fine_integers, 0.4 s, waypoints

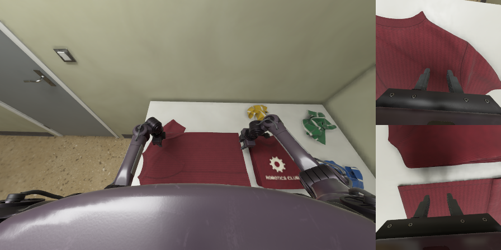R 459 -356 870, 0 0 -100, -100 1 0, 40. L 473 177 878, -1 0 -100, 100 -1 -1, 39. Base. Head 0 57. Camera 125 -2 1635, 54 0 -84, 0 -100 0
45899,-35584,86994,22086,-22326,-85,3968,47282,17714,87783,-22286,-22066,105,3919,0,0,0,11,10010

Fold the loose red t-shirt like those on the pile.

53743,-35665,86930,22079,-22340,-4,3968,55228,14831,88075,-22326,-22097,65,3919,-17,-6,-1,18,10007
